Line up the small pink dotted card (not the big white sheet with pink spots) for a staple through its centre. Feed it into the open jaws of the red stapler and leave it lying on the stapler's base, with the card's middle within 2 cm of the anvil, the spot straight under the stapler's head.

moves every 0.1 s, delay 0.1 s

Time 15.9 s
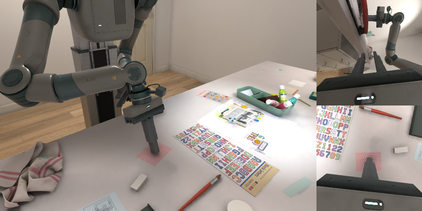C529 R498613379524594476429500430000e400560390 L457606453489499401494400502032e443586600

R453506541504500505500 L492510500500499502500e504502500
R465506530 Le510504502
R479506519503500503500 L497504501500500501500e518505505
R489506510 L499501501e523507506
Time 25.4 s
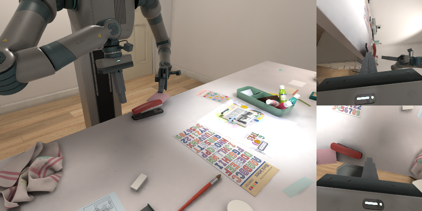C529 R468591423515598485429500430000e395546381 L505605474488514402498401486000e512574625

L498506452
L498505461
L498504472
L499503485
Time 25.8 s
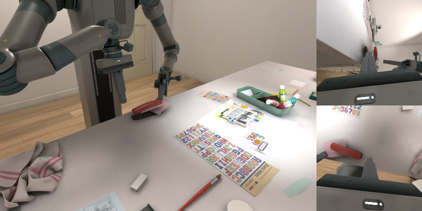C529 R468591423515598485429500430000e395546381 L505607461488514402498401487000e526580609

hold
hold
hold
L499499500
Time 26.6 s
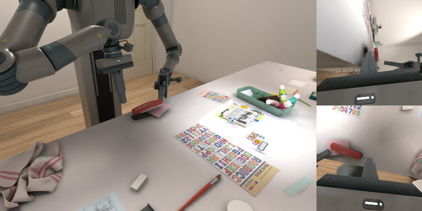C529 R468591423515598485429500430000e395546381 L505608457488514402498401486000e530581604

L502502502
hold
hold
L500499501
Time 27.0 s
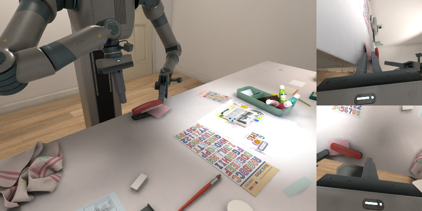C529 R468591423515598485429500430000e395546381 L505608457488514402498401486016e529581605

L501499507
L501499515
L502499526
R499499501500499500530 L502498536499500500516
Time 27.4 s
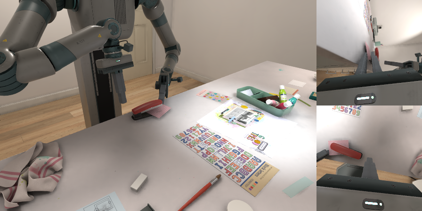C529 R468591423515598485429500430000e395546381 L506608460488514402498401486016e528580607

L504490545
R499499501500500500540 L505483553500499500540
R500499501500500500532 L505473553501499500540
L505476551502499500536
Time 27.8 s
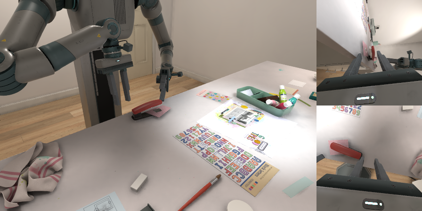C529 R468591423515598485429501430055e395546381 L507602471488511401498401489070e516577619

R501499502 L504479536
R500499501 L502488520
R499499500
L499497501
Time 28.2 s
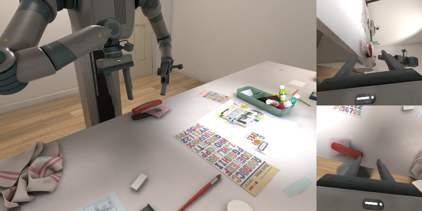C529 R468591424515598485429500429060e395546381 L509597483489514402498401487096e513567631

L499498500500500500500
hold
hold
hold
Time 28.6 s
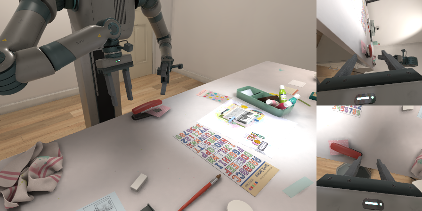C529 R468591423515598485429500430060e395546381 L509597483489514402498401486096e513566632

L499499500
hold
hold
hold
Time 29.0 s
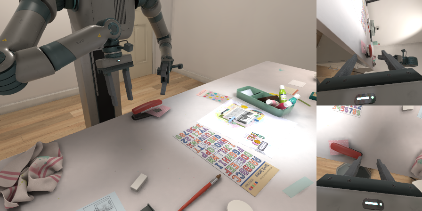C529 R468591423515598485429500430060e395546381 L508597483489514402498401486096e513566632

hold
hold
hold
hold
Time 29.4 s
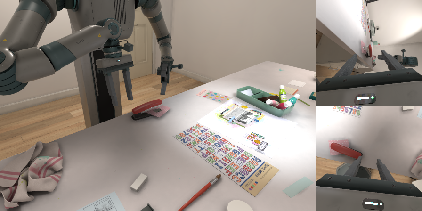C529 R468591423515598485429500430060e395546381 L508597483489514402498401486096e513566632

done
